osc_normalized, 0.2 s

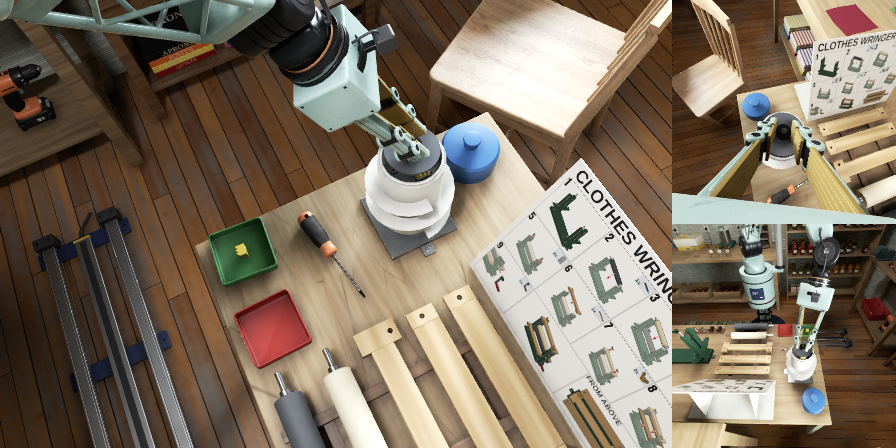R 848 349 276, 46 -19 -87, -39 -92 0, 28. Camera 599 -61 1034, 10 40 -91, 90 -42 -8

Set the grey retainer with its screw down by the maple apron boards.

[0.000, 0.000, 0.015, 0.000, 0.000, 0.000, 1.00]
